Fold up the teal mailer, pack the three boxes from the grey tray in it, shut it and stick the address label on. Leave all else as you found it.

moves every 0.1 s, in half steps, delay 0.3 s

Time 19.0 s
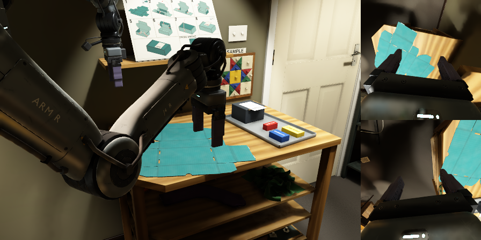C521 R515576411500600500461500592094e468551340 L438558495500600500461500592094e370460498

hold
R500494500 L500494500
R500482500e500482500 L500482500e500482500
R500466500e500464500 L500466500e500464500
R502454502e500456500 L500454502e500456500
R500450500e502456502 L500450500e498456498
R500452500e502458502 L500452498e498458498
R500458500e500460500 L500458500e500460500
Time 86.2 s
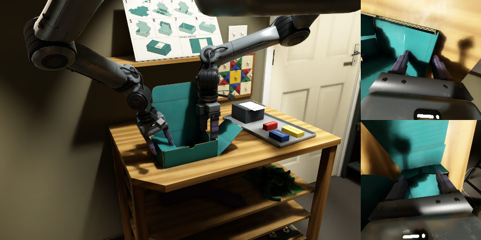C521 R524609489501600500537500407074e592514487 L480615471524597510411526463059e428513409

L491524495489500524500
L487516494493500519500
L485508492494500515500
L487504494495500509500
L491502495497500506500
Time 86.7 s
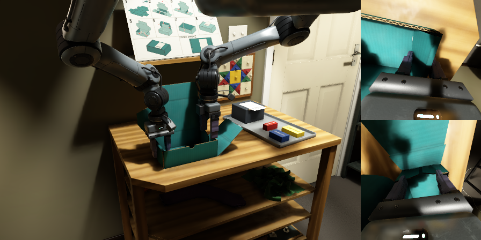C521 R524609489501600500537500407074e592514487 L478621470500600500408500462041e437514419

hold
hold
L497502496500500500468
hold
hold
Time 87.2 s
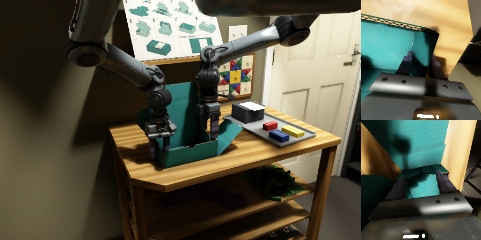C521 R524609489501600500537500407074e592514487 L476622470494600497408493462042e440514421

hold
hold
hold
hold
hold
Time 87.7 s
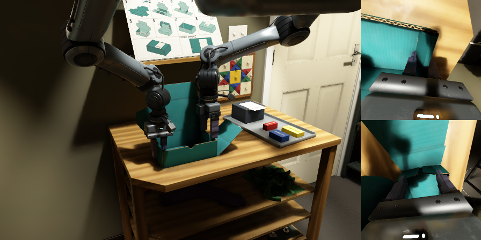C521 R524609489501600500537500407074e592513487 L475621470496600499408496462018e439514420

L506504499499500504495
L506506499
L504510497
L504518497
L504524497
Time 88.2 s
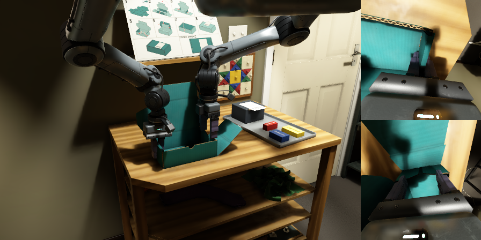C521 R524609489501600500537500407075e592513487 L475621469494600498408494462014e439514420

L504530497
L502532498
L503530495496498503504
hold
hold
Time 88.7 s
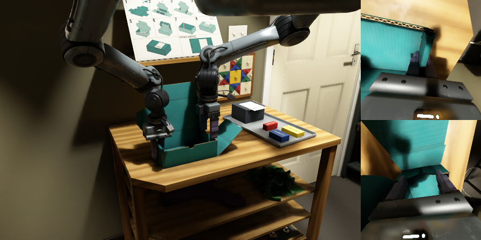C521 R524609489501600500537500407074e592513487 L475623469495600499408495462015e439515420

hold
hold
hold
R506484497501500508486 L503520495
R510460499502504516500
R529448508500520530500
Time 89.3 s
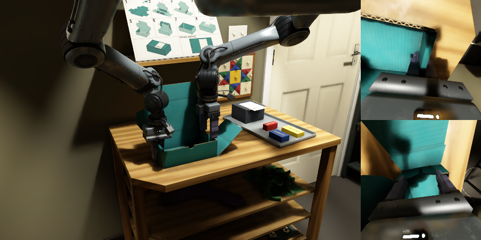C521 R524609489501600500537500407074e592514487 L475624470496600498408495462014e440515420

R550452513493538539500
R572470522482556529500 L503520495499500504504
R575492530468568515500
R577502534461574508500e574482482
R582504535460576506500
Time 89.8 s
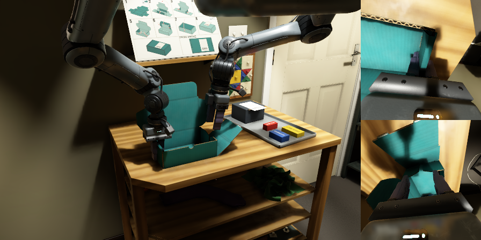C521 R530599490481598501522505403060e615511487 L475624470496600498408495462014e440515420

R580504535462576503500
R578506536460574504500
R576504536462572505500
R571502532464568505500
R558502526470554502500
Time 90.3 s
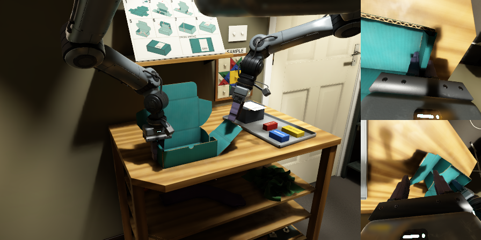C521 R553599500467593485449469420060e639506479 L475624470496600499408496462014e439515420

R543502520480540501500
R524502511490522501500
L503518494
R502500500
hold
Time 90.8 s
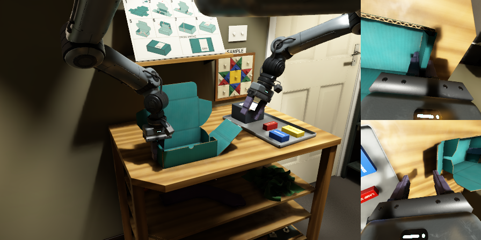C521 R567599508455587481421451464060e646504475 L475624470496600499408496462014e439515420

hold
hold
R504500499
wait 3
R491522493
R478544485498502500500
R469556480
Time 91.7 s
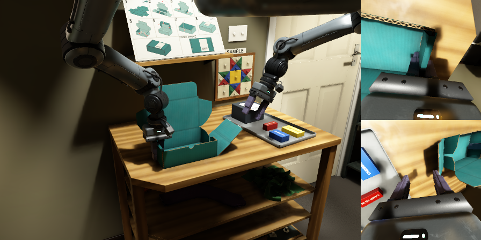C521 R569599508454587481420450466060e647504475 L475624470496600499408496462014e439515420

R471554482
R467538482
R465518483e480514503
R464492485e491502505
R461470483
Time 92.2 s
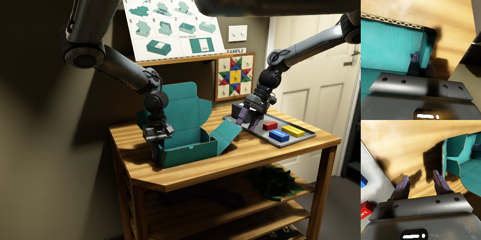C521 R560612504454586481420450467060e639513474 L475624470496600499408496462014e439515420

R457464482502502498500
R453468478501502496500
R450476477503500492500
R446484477505498489500
R444492475503500492500
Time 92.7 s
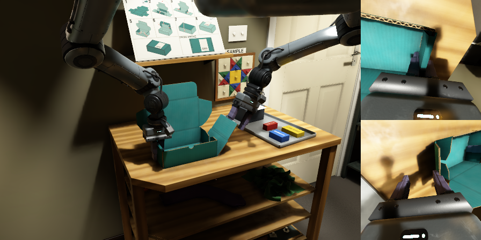C521 R548605499455587482419451468060e636513476 L475624470496600499408496462014e439515420

R444502475
R446512475
R448522475499500504500
R457528480497500506500
R467532482497500505500
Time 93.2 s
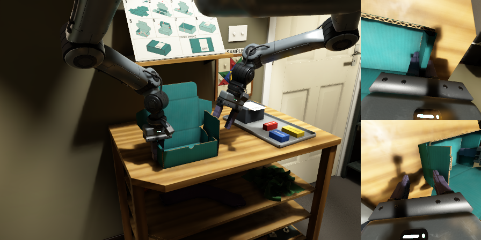C521 R532604493460590484416457467060e625518477 L475624470496600499408496462014e439515420

R470530484
R468526484502498498500
R474526485505498489500
R484524490507500481500e455504508
R493516495e471498508
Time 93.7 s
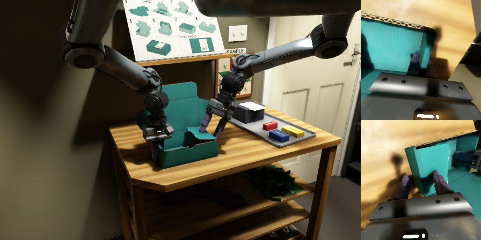C521 R522611488457589482418454467060e617523476 L475624470496600499408496462014e439515420

hold
R504502499502500498500
hold
hold
R510506501506500483482
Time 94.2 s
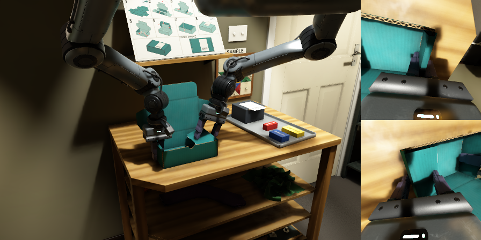C521 R519615487465592486414462465061e610524477 L475624470496600499408496462014e439515420

R517510504511500466500
R514518502515500462500
R510528501515500464500
R510530501512500470500
R510524503509500477500
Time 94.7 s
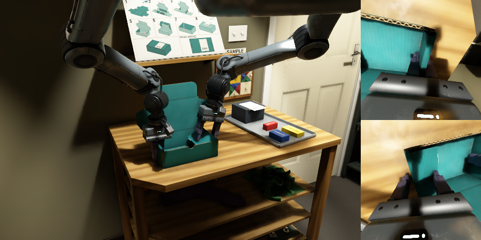C521 R521616488483598493409482463055e602523478 L475624470496600499408496462014e439515420

R517516504507500481500
R519510503506500485500
R517504504503500490500
R510502501501500494500
R508502501
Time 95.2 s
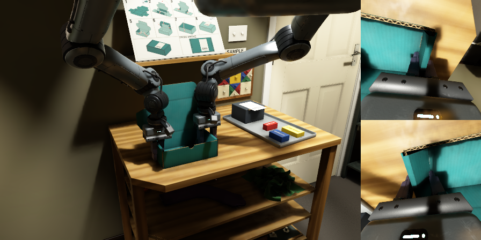C521 R523622489504600501407504463043e589524477 L475624470496600499408496462014e439515420

hold
hold
R508502501500500498467
hold
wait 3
R510502503502500498500
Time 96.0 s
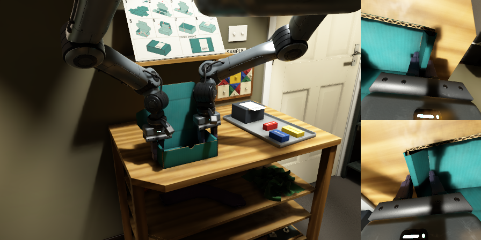C521 R524622489506600502407506463043e588524477 L475624470496600499408496462014e440515420

R510504501
hold
R501508496
R504510497502500498495
R506516497
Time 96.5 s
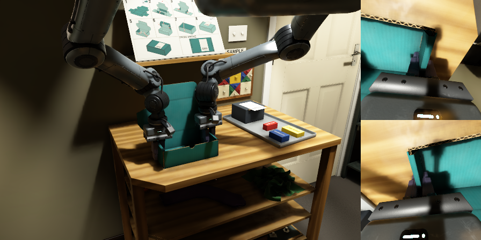C521 R525621490505600502407505463014e590524478 L475624470496600499408496462014e440515420

R506524497
R506528497
R506532497
R508534497
hold
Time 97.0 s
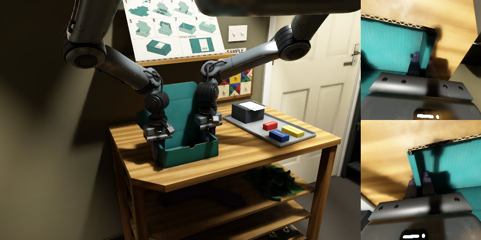C521 R525622490504600502408505462015e590524477 L475624470496600499408496462014e440515420

hold
hold
hold
R507522495501502492510 L499518490497500505510
R507522495501502492508 L499518490497500505508
R507522495499500494500
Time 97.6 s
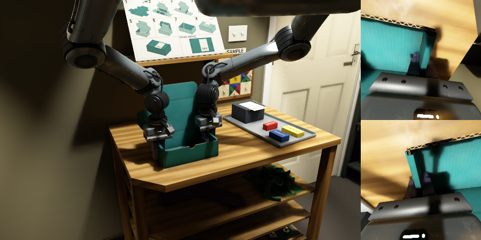C521 R525623490504600502407504462014e590524477 L475624470496600499408496462014e440515420

hold
hold
L502508498
R501508496 L502494498
R499508494 L506470501500500500500
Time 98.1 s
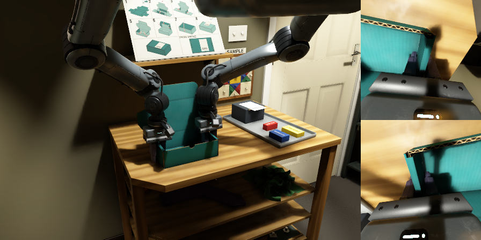C521 R525625490506600502407506463023e589525477 L475625469495600498408495462023e440516420

R499506494 L506446503501500496500e474476502
L502436502503500494500
R499506494500500500500 L500438498501500494500
L500444498
R499494494 L496458499498500502500
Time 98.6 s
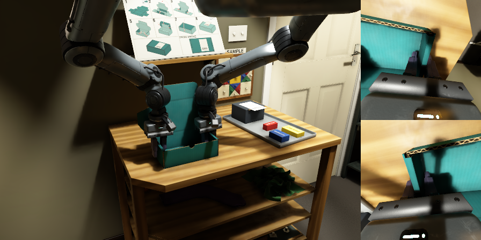C521 R525625490507600502408507463022e588525477 L476617470496600499408496462022e435512420

R497470494498500502500 L489478495495500511500
R498448498497500505500e523486517 L489496495494500513500
R501436504497500506500 L492508497496500513500
R498436502497500506500 L492516497497500508500
R500444498e515482518 L497520496
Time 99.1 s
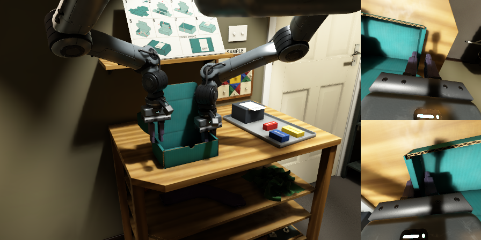C521 R525621489505600502407505463022e591523478 L474605469494600497408493462022e434508421

R504458499501500496500e497478521 L498520498
R511476505505500489500e480480517 L500520500
R513494504504500487500e473486512 L498520498
R511508505504500487500e475490508
R508516503503500492500e480494505
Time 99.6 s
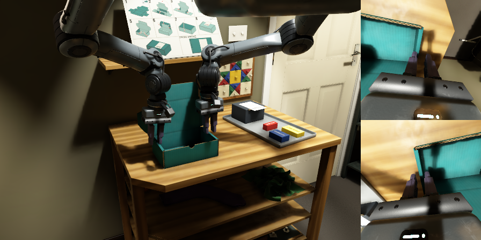C521 R526606490504600502407504463022e593518483 L473608469489599496408489463022e436509422

R504520499e488496502
R502518500e494498501
R504520501
R504520501
hold
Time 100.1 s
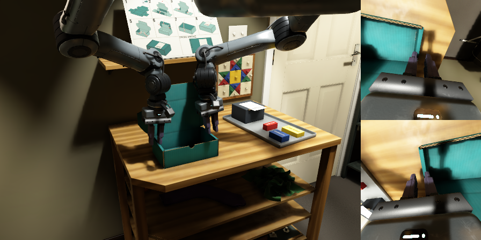C521 R527608490511599504408512463022e589516484 L473608469490599496408489463021e436509422

R504510501 L498510498
R504492501500500502500e506484513 L498492498500500500500
R504472501499500506500e516468526 L498472498503500495500
R503454504497500508500e526462529 L498454500505500491500
R502460502497500508500e525470523 L496460499503500492500
